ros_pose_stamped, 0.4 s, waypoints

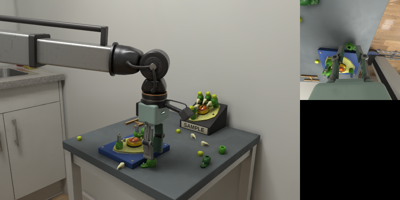R 498 -652 48, 0 0 -100, -99 -16 0, 35. Base. Camera 1 -1083 366, 72 64 -27, 67 -74 1
pose: {position: {x: 0.4979, y: -0.6523, z: 0.0481}, orientation: {x: -0.761, y: 0.649, z: 0.002, w: 0.001}}
gripper: {position: 0.0347}
base: {forward: 0.0000, left: 0.0000, turn_left: 0.000}

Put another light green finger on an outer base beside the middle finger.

pose: {position: {x: 0.4979, y: -0.6523, z: 0.0247}, orientation: {x: -0.772, y: 0.636, z: 0.002, w: 0.001}}
base: {forward: -0.0001, left: 0.0000, turn_left: 0.000}
